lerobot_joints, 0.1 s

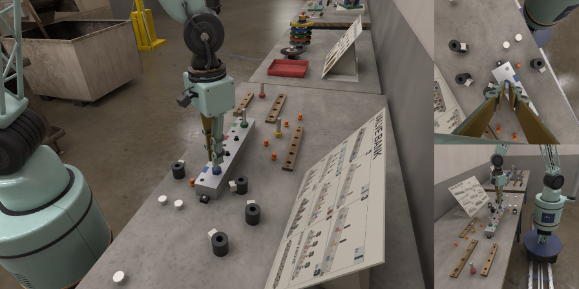R joints 61 19 132 0 29 156, 282 -456 115, 0 0 -100, 60 80 0, 14. Torso joints 37. Base. Camera -244 -726 582, 73 36 -59, 40 -92 -7
{"j1.pos": 61.0, "j2.pos": 19.2, "j3.pos": 132.1, "j4.pos": -0.1, "j5.pos": 28.7, "j6.pos": 155.9, "grip.pos": 8, "t1.pos": 37.2, "forward.pos": 0.0, "left.pos": 0.0, "turn_left.pos": 0.0}

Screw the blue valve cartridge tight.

{"j1.pos": 61.0, "j2.pos": 19.2, "j3.pos": 132.1, "j4.pos": -0.2, "j5.pos": 28.7, "j6.pos": 167.5, "grip.pos": 0, "t1.pos": 37.3, "forward.pos": 0.0, "left.pos": 0.0, "turn_left.pos": 0.0}
